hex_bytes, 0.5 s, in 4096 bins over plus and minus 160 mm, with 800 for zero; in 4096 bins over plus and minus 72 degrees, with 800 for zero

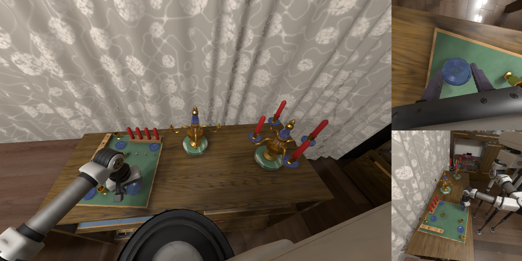R -265 605 236, 0 100 0, -88 0 -47, 55. Base. Camera 1443, 0 73 69, 100 0 0

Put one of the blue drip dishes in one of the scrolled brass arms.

79D3504A67FC7F67EB8BD800800800
